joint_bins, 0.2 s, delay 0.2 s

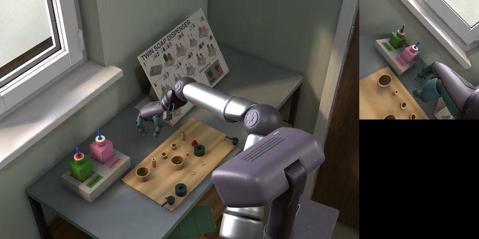R joints 80 51 52 75 -5 46 -55, 520 -382 139, 4 4 -100, 99 16 4, 22, tips 15 28 125, 24 65 125, 6 65 126, -10 40 66, -21 39 60. Torso joints 606. Base. Camera -155 716 1354, 34 -66 -67, -89 -45 -1

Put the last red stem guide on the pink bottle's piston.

131 144 128 102 123 156 99 57 128 128 128 128 128 128 128 128 128 128 128 128 128 128 128 128 128 128 128
